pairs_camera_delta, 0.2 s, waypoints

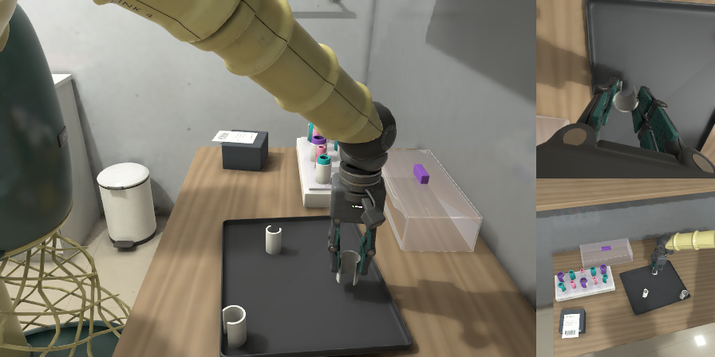R 139 133 718, 0 88 47, -99 -8 13, 34. Base. Camera 526, 0 -88 -47

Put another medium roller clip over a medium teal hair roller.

position x=+1 y=-44 z=-18 rotation rx=+0.0 ry=-2.5 rz=-1.3 grip=-11 | base forward=+0 left=+0 turn_left=+0.0
